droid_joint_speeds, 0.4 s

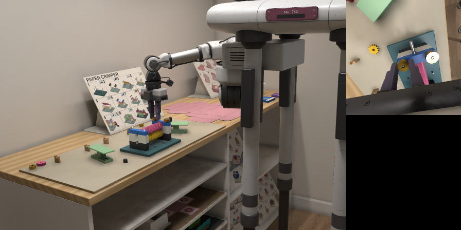R joints 71 110 -89 119 -72 81 142, 652 -71 979, 0 0 -100, -100 10 0, 24. Torso joints 642. Base. Camera -369 1233 1381, 56 -79 -23, -82 -57 -4

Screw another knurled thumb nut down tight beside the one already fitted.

[0.00, 0.08, -0.05, 0.00, 0.05, -0.06, 0.61, 0.66, 0.000, 0.000, 0.000, 0.000]
